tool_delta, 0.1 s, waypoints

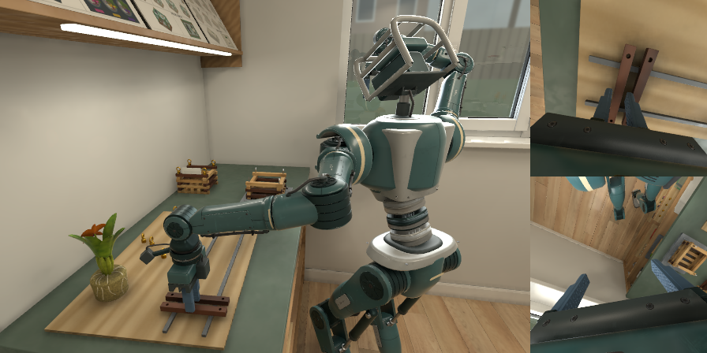R 448 93 1218, 0 100 0, -89 0 -46, 110. L -179 504 547, 0 100 0, 13 0 99, 24. Base. Camera 550, -1 34 94, 100 2 0

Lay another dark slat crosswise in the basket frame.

R500500500 L500500516500500500499 B499500500
